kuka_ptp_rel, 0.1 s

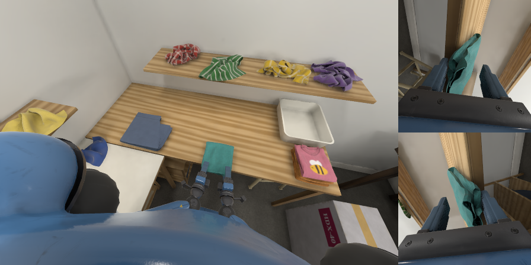R joints -52 -28 102 -85 -45 10, 390 -74 804, 96 9 -26, -26 0 -97, 62. L joints -57 -25 100 -83 -51 9, 389 50 805, 96 -8 -25, 26 1 97, 62. Torso joints 661. Base. Camera 100 18 1576, 56 14 -82, 24 -97 0

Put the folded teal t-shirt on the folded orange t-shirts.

R: PTP_REL {A1 1.06, A2 0.37, A3 -0.43, A4 -0.29, A5 1.02, A6 -0.03}
R: GRIP(58.8)
L: PTP_REL {A1 1.02, A2 0.33, A3 -0.39, A4 -0.23, A5 0.99, A6 -0.07}
L: GRIP(59.1)
